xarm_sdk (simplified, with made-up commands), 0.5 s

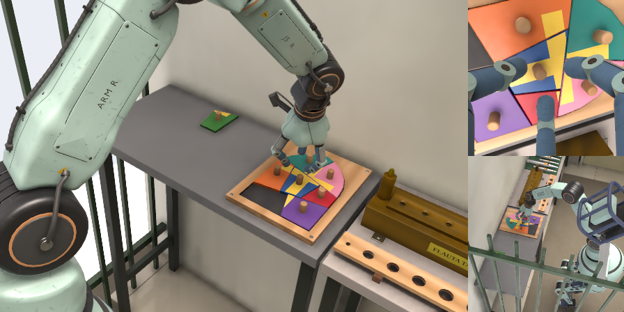R 501 -120 78, 24 13 -96, 75 -66 10, 38, tips 0 -27 147, 23 13 147, -23 13 147. Base. Camera -252 -459 678, 67 45 -60, 59 -80 6
arm.set_servo_cartesian([500.5, -119.6, 78.3, 174.3, -14.4, 50.0])
arm.set_gripper_position(227)
arm.move_thumb(0.0, -27.3, 146.8)
arm.move_index(23.3, 13.3, 146.6)
arm.move_middle(-23.2, 13.3, 146.5)
base.move(0.0, 0.0, 0.0)

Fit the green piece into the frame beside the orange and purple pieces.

arm.set_servo_cartesian([536.2, -8.1, 89.4, 175.4, -16.8, 52.3])
arm.set_gripper_position(233)
arm.move_thumb(0.0, -27.5, 146.8)
arm.move_index(23.8, 13.4, 146.5)
arm.move_middle(-23.3, 13.3, 146.4)
